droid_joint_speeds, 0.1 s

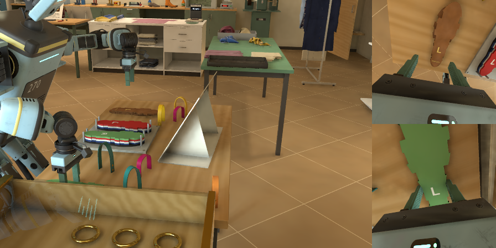R joints 116 79 -111 112 -98 70 -138, 410 -437 13, 1 0 -100, -15 -99 0, 59. L joints 107 74 -73 124 92 -97 50, 403 348 159, -1 -1 -100, 1 -100 1, 76. Torso joints 407. Base. Camera 902 -1458 636, -11 93 -35, 99 12 2

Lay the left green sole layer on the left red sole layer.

[0.06, 0.04, 0.06, 0.05, 0.04, 0.11, -0.01, 0.59, 0.00, 0.00, 0.00, 0.00, 0.00, 0.00, 0.00, 0.31, 0.000, 0.000, 0.000, 0.00]
